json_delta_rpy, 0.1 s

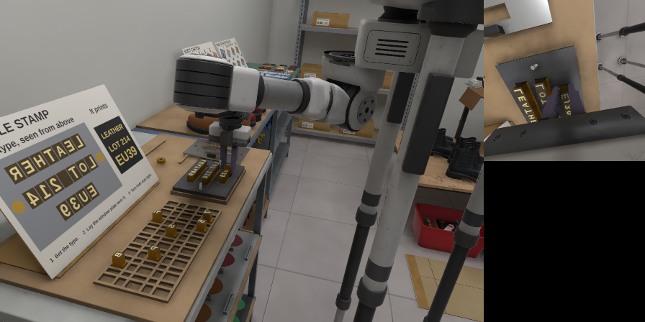R 532 -82 63, 0 1 -100, -100 -2 0, 17. Base. Camera 264 805 502, 23 -88 -42, -96 -28 6

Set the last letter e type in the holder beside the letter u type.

{"arm": {"grip": 0.00}}
